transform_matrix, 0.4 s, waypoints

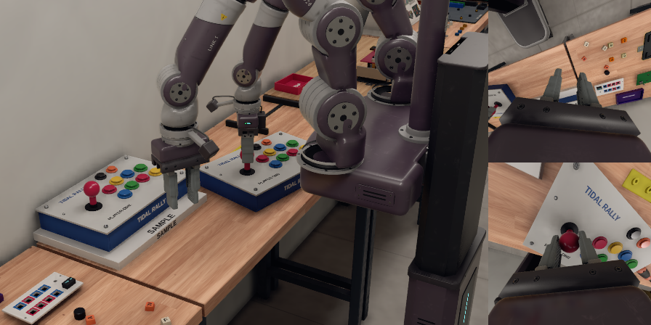R 401 -81 109, 0 0 -100, 54 -84 0, 36. L 269 393 249, 0 0 -100, 50 86 0, 32. Base. Camera -410 1328 893, 45 -77 -44, -87 -50 -1
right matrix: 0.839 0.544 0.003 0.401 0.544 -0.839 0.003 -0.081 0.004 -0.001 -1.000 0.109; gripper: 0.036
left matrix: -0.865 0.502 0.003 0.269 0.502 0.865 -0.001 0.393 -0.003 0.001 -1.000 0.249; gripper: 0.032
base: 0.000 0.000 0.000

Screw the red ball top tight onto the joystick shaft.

right matrix: 0.714 0.700 0.001 0.401 0.700 -0.714 0.000 -0.081 0.001 0.001 -1.000 0.107; gripper: 0.051
left matrix: -0.865 0.502 0.003 0.269 0.502 0.865 0.000 0.393 -0.002 0.001 -1.000 0.249
